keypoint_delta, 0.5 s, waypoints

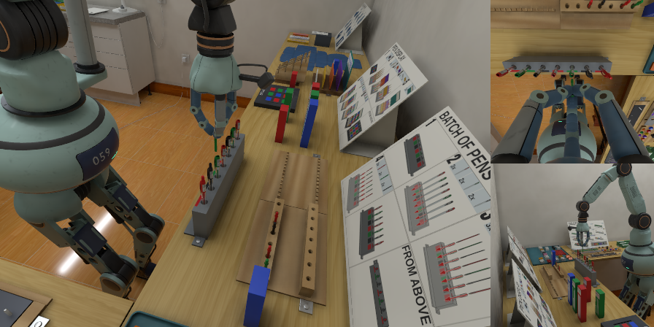R -41 278 452, 0 100 0, -70 0 -72, 0, tips 0 -7 146, 7 3 146, -9 5 146. Base. Camera 1270, 4 62 78, 100 -6 0

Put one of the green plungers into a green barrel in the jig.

R504506499500500500500500500t500509495i487495492m513492491
